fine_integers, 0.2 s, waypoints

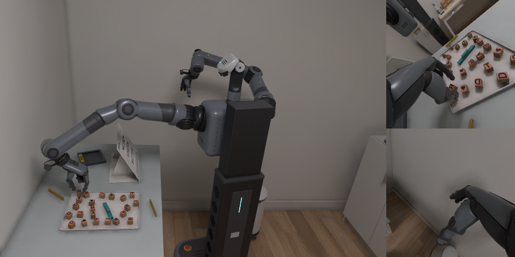R 498 86 330, 0 0 -100, 100 0 0, 96, tips 17 -13 122, 29 106 123, 6 107 125, -18 107 121. L 10 719 74, 0 -1 -100, 15 99 -1, 16, tips 17 -23 124, 26 -69 125, 6 -44 75, -13 -40 67. Base. Camera -1256 693 959, 85 -32 -42, -32 -94 8
49839,8646,33047,22212,22216,-8,9600,1684,-1270,12194,2906,10597,12349,560,10700,12461,-1797,10680,12108,1006,71912,7405,-2418,-31311,160,1650,1659,-2331,12375,2551,-6902,12528,560,-4361,7496,-1311,-4031,6656,0,0,0

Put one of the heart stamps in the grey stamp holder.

49783,8549,33082,22217,22216,-2,9600,1682,-1267,12195,2905,10594,12350,560,10697,12462,-1797,10676,12109,977,71953,7410,-2537,-31346,-58,1613,1658,-2339,12375,2580,-6893,12523,560,-4361,7505,-1310,-4027,6587,-5,0,1
